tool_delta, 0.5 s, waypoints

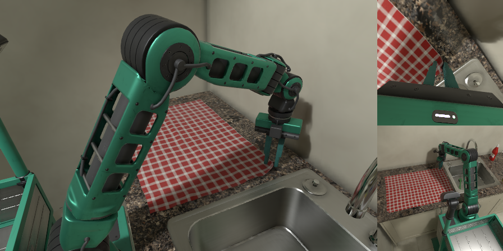R 259 510 597, 0 100 0, 89 0 -46, 22. Camera 1444, -3 51 86, 100 5 0

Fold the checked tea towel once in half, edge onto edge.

R499510495491500500504
